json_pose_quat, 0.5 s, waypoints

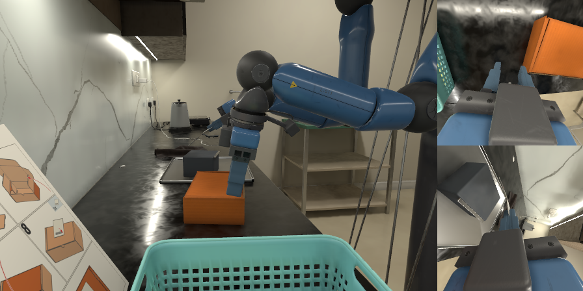R 496 -398 1039, 52 -72 -45, 45 -22 87, 0. L 582 75 980, 14 -16 -98, -36 -93 10, 40. Base. Camera 776 614 1167, -28 -94 -18, -96 29 -1
{"right": {"position": [0.496, -0.398, 1.039], "rotation": [0.514, 0.773, 0.358, 0.101], "gripper": 0.000}, "left": {"position": [0.582, 0.075, 0.980], "rotation": [0.067, 0.978, -0.178, 0.083], "gripper": 0.040}, "base": [0.000, 0.000, 0.000]}

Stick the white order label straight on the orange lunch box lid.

{"right": {"position": [0.506, -0.348, 1.038], "rotation": [0.509, 0.772, 0.368, 0.100]}}
